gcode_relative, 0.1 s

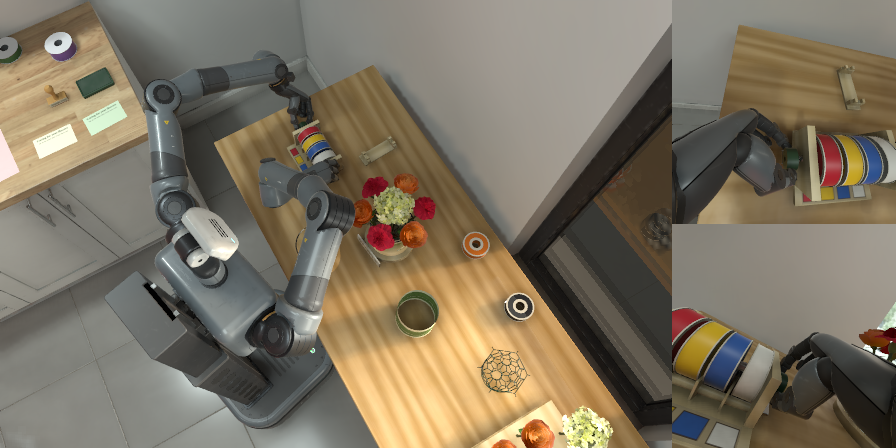R 511 119 54, 54 -2 -84, 79 -33 51, 14, tips 16 25 123, 25 68 125, 6 45 64, -14 43 56. L 561 312 49, -48 -61 -63, -80 2 60, 13, tips 16 -26 123, 25 -66 125, 6 -45 64, -14 -42 57. Base. Camera 42 -502 1558, 22 30 -93, 73 -68 -4

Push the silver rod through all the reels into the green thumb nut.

T1 G91 G1 X0.0 Y0.0 Z0.0 A0.0 B0.0 C0.0 S0.4
T2 G91 G1 X-1.6 Y-1.7 Z0.4 A0.0 B0.0 C0.0 S0.0
